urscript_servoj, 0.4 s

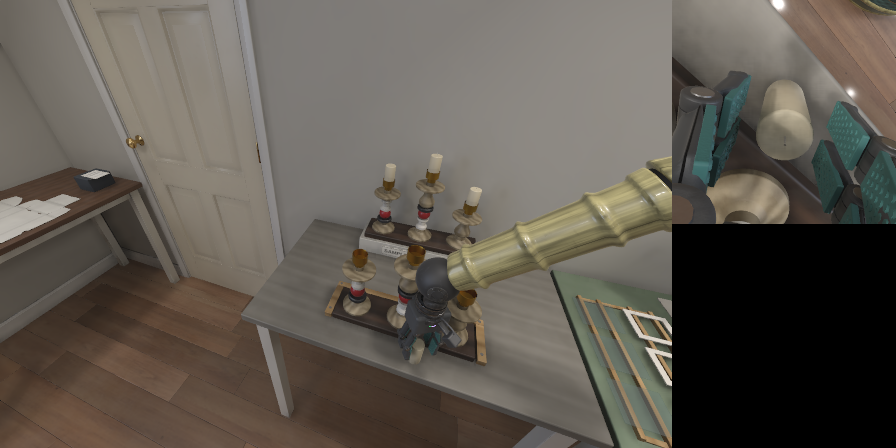R joints 126 25 37 128 -81 -44 61, 549 -89 65, 0 0 -100, -39 92 0, 56. Torso joints 610. Base. Camera 136 20 696, 79 19 -58, 23 -97 0
servoj([2.1956, 0.4433, 0.6539, 2.2405, -1.4181, -0.7725, 1.0611])
rq_move(127)
set_torso([0.610])
set_base([0.000, 0.000, 0.0000])

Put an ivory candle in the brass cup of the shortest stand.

servoj([2.1956, 0.4427, 0.6529, 2.2414, -1.4192, -0.7708, 1.0626])
rq_move(216)
set_base([0.000, 0.000, 0.0003])
